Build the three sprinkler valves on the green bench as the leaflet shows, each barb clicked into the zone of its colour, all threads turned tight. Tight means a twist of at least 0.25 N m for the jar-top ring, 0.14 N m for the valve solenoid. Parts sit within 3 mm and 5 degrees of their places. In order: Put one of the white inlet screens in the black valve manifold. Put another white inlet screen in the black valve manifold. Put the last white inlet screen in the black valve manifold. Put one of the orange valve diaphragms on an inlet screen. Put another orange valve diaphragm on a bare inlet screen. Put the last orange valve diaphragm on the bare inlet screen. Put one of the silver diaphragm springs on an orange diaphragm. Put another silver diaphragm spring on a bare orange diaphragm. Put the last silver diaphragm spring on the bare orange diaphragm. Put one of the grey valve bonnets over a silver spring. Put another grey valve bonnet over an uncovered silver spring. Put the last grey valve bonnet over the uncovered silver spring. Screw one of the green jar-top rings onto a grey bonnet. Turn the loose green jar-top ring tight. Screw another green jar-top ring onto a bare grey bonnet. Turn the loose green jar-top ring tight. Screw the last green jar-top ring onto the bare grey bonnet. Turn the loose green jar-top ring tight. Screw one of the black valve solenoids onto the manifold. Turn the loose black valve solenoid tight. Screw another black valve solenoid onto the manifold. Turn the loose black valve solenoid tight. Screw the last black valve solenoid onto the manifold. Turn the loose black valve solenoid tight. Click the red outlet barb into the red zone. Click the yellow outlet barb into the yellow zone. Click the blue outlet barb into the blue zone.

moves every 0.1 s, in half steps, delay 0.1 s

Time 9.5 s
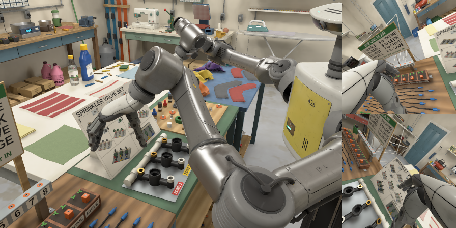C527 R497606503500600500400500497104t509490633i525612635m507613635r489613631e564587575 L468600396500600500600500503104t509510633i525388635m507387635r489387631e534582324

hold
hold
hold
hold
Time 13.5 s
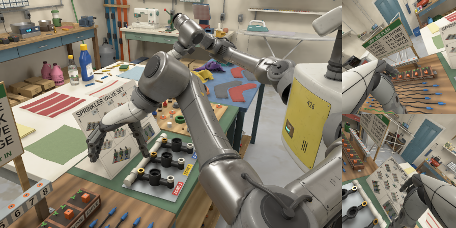C527 R496602511500600499400500507057t510500634i516601636m506547581r489544571e569583576 L473599384500600500600500503104t509510633i525388635m507387635r489387631e540583312

R517496608503532500500t502510500i500490500 L552498415
R514500608501532499500t502510500i500491500e573466519 L550500417
R514506605501532499500t502510500i500491500e570464513 L550500417
R514522599503530500500t502509500i500490500e568458508 L552500415
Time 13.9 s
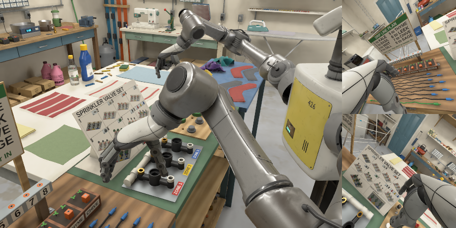C527 R499601535500600499405500531039t512512634i516589636m506547581r489544571e588574582 L485599366499600500600501503104t509510633i525388635m507387635r489387631e556583296

R515538588501528501500t502508500i500489499 L552498418
R512550568501522501500t501507500i500494499 L547498425
R510556548501514501500t500497500 L539500436
R506562533501510501500t500507498i501488498m500500498r500500499 L521500464
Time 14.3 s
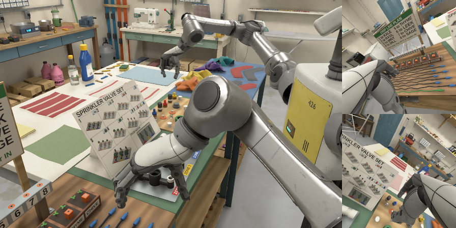C527 R502609554500600499413500550023t514523634i517577635m507547580r489544571e601563583 L495599349500600500600500503104t509510633i525388635m507387635r489387631e576578285

R505566520t500499500i499500500m500501500r500499500
R503572511500502500500t500504500i499500500r500500501 L500498500
R503572506500502500500t501513498i501490498m500500499r500500499
R504570502t500500501i500501500m500499500r500501500 L504498499
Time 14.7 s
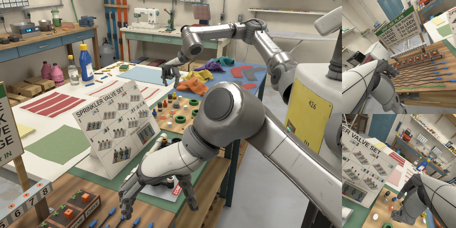C527 R502624559500600500416500554021t514524634i516575635m507547580r489543571e603563583 L498599344500600500600500503104t509510633i525388635m507387635r489387631e582577282

R506568497t500503500i500498500
R506568497t499494501i499508502m500500501
R501568499
R501570499
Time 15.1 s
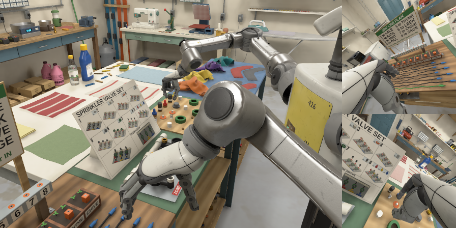C527 R502642560500600500416500554016t515528634i517574635m507547580r489544571e601576585 L498599344500600500600500503104t509510633i525388635m507387635r489387631e582576282

R503570500
R503570500
R504566499
R504562499
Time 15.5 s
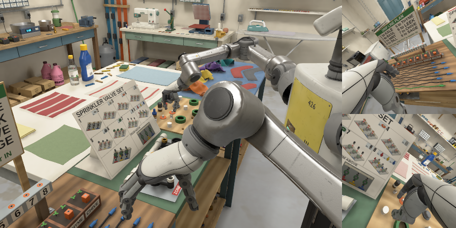C527 R502656560500600500416500554019t515526634i516575636m507547580r489544571e600585586 L498599344500600500600500503104t509510633i525388635m506387635r489387631e582576282

R501552499
R501530499
hold
hold
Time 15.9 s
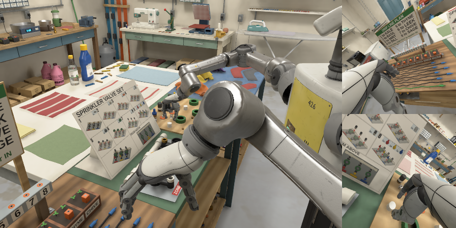C527 R502668560500600500416500554019t515526634i516575636m507547580r489544571e599593586 L498599344500600500600500503104t509510633i525388635m507387635r489387631e582576282

hold
hold
hold
R504496499 L503498497
hold
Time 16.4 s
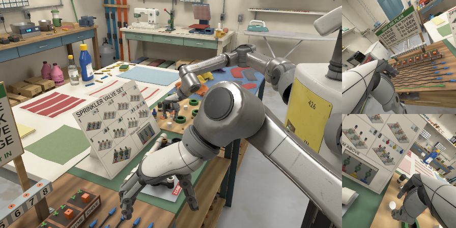C527 R502667560500600500416500554019t515526634i516575636m507547580r489544571e599593585 L498599344500600500600500503104t509510633i525388635m507387635r489387631e582576282

hold
hold
hold
R497512500
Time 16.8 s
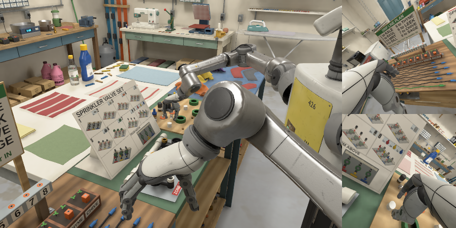C527 R503667560500600500416500554019t515526634i516575636m507547580r489544571e599592586 L498599344500600500600500503104t509510633i525388635m507387635r489387631e582576282

R494526500e490536495
R496532498e493540496
R500528500
R503516500
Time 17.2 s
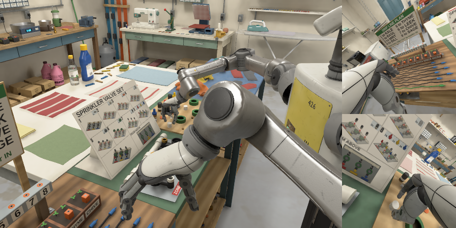C527 R501673560500600500416500554019t515526634i516575636m507547580r489544571e598597585 L498599344500600500600500503104t509510633i525388635m507387635r489387631e582576282

hold
hold
Rt501502500i500497499
R501498499t501505500i500494499
Ri500494500
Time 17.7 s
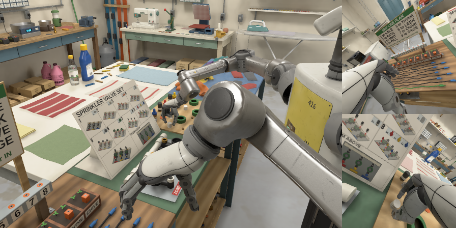C527 R501674560500600500416500554017t515527634i517574635m507547580r489544571e598599585 L498599344500600500600500503104t509510633i525388635m507387635r489387631e583576282

Rt501504500
Rt501503500i500496500
Rt500503500i500495500
Rt500503500i500495500
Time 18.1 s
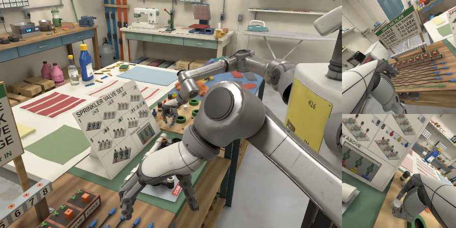C527 R501674560500600500416500554010t515531634i517569636m507547580r489544571e598599585 L498599344500600500600500503104t509510633i525388635m507387635r489387631e582576282

Rt500503499i500496499
Rt500508498i501492497m500500497r500500497
Rt501513496i502488495
Rt501513496i502489496m500500496r500500497
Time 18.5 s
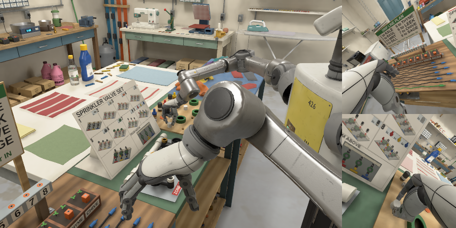C527 R501674560500600500416500554009t515532634i517567635m507547578r489544569e598599585 L498599344500600500600500503104t509510633i525388635m507387635r489387631e582576282

Rt501514497i502488497m500500497r500500497
Rt501513497m500500497r500500497
Rt501512497m500500497r500500497
Rt501512497i502487496m500500497r500501497
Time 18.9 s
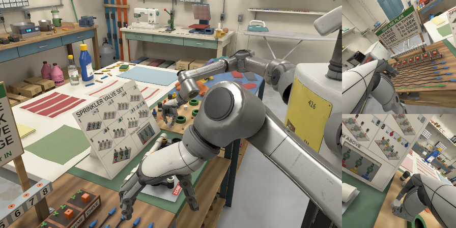C527 R501674560500600500416500554008t516533634i517567636m507547575r489544566e598599585 L498599344500600500600500503104t509510633i525388635m507387635r489387631e582576282

R501494499t501512497m500500497r500501497
R502470496t501512497m500500497r500501497
R502442490t501512496m500500497r500501497
R499424470501500499500t501513496m500500497
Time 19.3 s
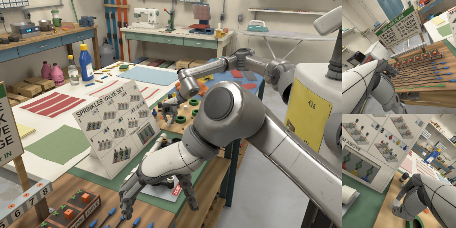C527 R501668559500600500416500554008t516533634i517567636m507547571r489545562e598595585 L498599344500600500600500503104t509510633i525388635m507387635r489387631e582576282

R494420447t501513496m500501497r500501498
R489436425t501512497
R487456408t501512497m500501499
R487476399t501512497
